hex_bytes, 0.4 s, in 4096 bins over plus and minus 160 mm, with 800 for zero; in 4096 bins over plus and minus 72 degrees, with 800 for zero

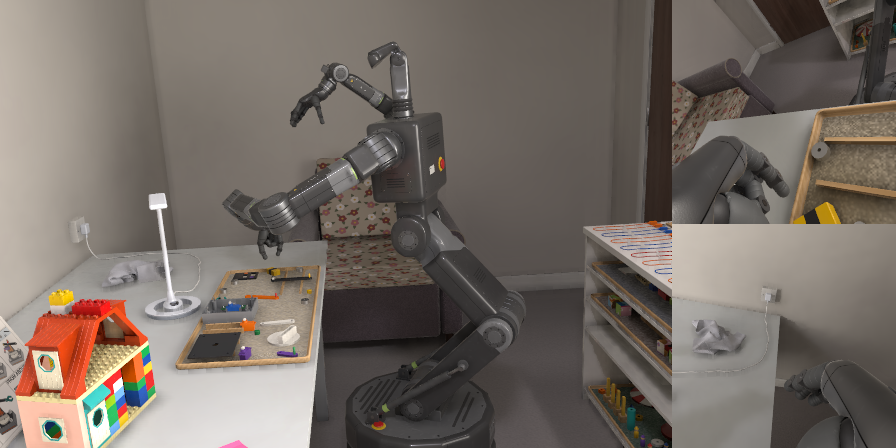R -123 219 2479, -12 91 -40, -96 0 29, 96, tips 15 -12 123, 21 106 124, 4 106 125, -13 107 122, -28 104 102. L -260 620 2116, 0 100 1, -77 1 -64, 21, tips 15 -22 124, 15 -72 125, 6 -43 74, -10 -40 66, -22 -39 59. Base. Camera 696, -2 24 97, 100 7 0

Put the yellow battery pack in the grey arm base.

8017FC7FF8008008000008008008008008008008008008008008008008008008007F97F98BE7FF7FF845C92800800800800800800800800800800800800800800800800800800
